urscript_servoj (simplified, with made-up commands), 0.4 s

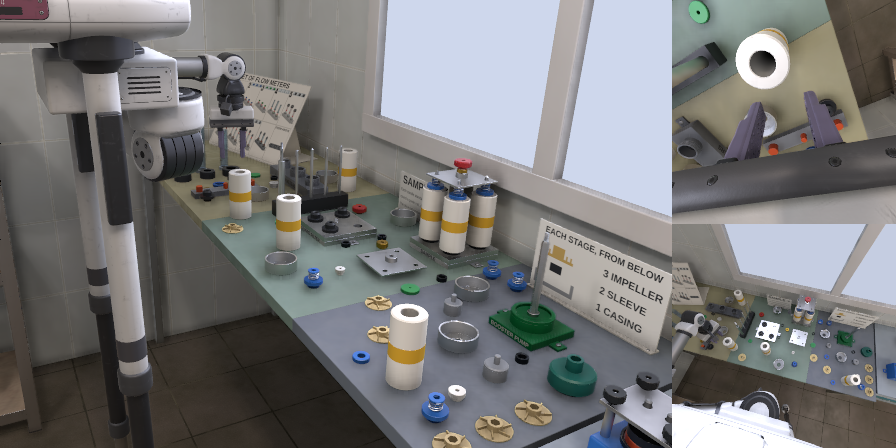R joints -111 105 87 108 74 88 -73, 506 385 167, 1 -1 -100, -97 26 -1, 41. Torso joints 664. Base. Camera -38 -1109 588, 47 80 -36, 87 -49 4
servoj([-1.9427, 1.8337, 1.5097, 1.8930, 1.2965, 1.5396, -1.2663])
rq_move(160)
set_torso([0.664])
set_base([0.000, 0.000, 0.0000])

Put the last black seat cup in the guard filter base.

servoj([-1.9666, 1.7693, 1.6176, 1.6971, 1.3809, 1.4906, -1.2296])
set_base([0.000, 0.000, 0.0001])
